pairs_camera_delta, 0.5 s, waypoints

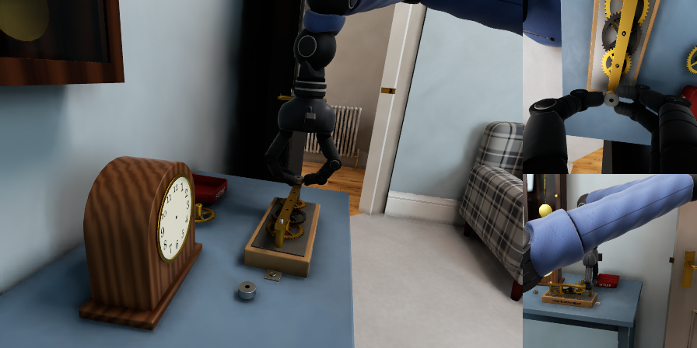R 80 18 652, -7 94 32, -99 -11 11, 15, tips 0 -20 159, 15 18 160, -15 18 160. Base. Camera 299, 7 -95 -32

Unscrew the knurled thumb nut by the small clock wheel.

position x=+0 y=+1 z=+0 rotation rx=-0.6 ry=+5.1 rz=+1.8 grip=-15 thumb thumb_x=+0 thumb_y=+7 thumb_z=-4 index index_x=+0 index_y=-9 index_z=-3 middle middle_x=+0 middle_y=-8 middle_z=-4 | base forward=+0 left=+0 turn_left=+0.0
